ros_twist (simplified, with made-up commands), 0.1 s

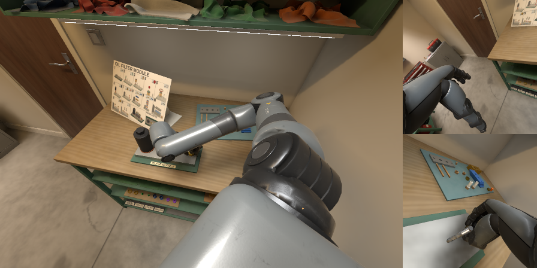R 411 -325 49, 0 0 -100, -33 -94 0, 15, tips 18 32 122, 25 62 123, 6 65 124, -14 43 57. L 542 273 254, 0 0 -100, -100 0 0, 96, tips 17 13 122, 29 -106 123, 6 -107 125, -18 -107 121. Base. Head -48 48. Camera 102 -57 624, 45 -50 -74, -74 -67 0

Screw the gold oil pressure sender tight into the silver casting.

right_twist: {linear: {x: 0.000, y: 0.000, z: 0.000}, angular: {x: 0.00, y: -0.01, z: 0.28}}
right_gripper: {position: 0.017}
right_thumb: {thumb_x: 0.000, thumb_y: -0.011, thumb_z: 0.002}
right_index: {index_x: 0.000, index_y: 0.000, index_z: 0.000}
right_middle: {middle_x: 0.000, middle_y: 0.009, middle_z: 0.002}
right_ring: {ring_x: 0.000, ring_y: 0.000, ring_z: 0.000}
left_twist: {linear: {x: 0.000, y: 0.000, z: 0.000}, angular: {x: 0.00, y: 0.00, z: 0.00}}
left_gripper: {position: 0.096}
left_thumb: {thumb_x: 0.000, thumb_y: 0.000, thumb_z: 0.000}
left_index: {index_x: 0.000, index_y: 0.000, index_z: 0.000}
left_middle: {middle_x: 0.000, middle_y: 0.000, middle_z: 0.000}
left_ring: {ring_x: 0.000, ring_y: 0.000, ring_z: 0.000}
cmd_vel: {linear: {x: 0.000, y: 0.000}, angular: {z: 0.00}}
head: {pan: 0.00, tilt: 0.00}
